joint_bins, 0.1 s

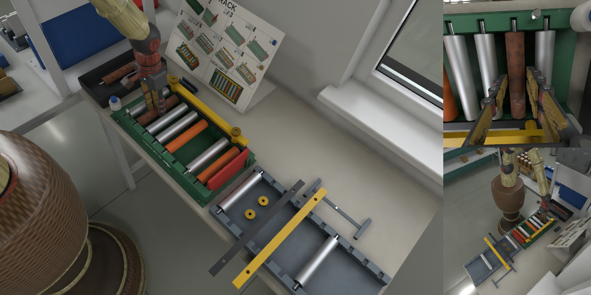R joints 9 18 41 94 0 27 1, 536 -84 858, 0 0 -100, 18 98 0, 35. Torso joints 263. Camera 58 -618 1694, 48 27 -84, 57 -82 6

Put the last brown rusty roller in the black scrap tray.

128 128 128 128 128 128 128 35 128
